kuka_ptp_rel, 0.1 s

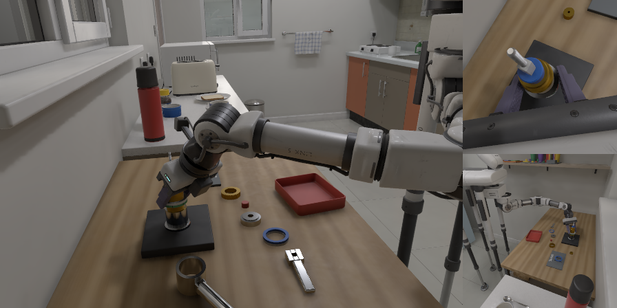R joints -40 88 84 90 77 58 -156, 846 -180 86, 22 -61 -76, -94 -34 0, 51. Torso joints 615. Base. Camera 1010 450 413, -40 -85 -35, -89 44 -5

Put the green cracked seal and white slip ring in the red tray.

PTP_REL {A1 0.08, A2 0.16, A3 -1.33, A4 -0.05, A5 0.05, A6 1.27, A7 -0.41}
GRIP(41.3)
SET_torso({t1 -2.2})
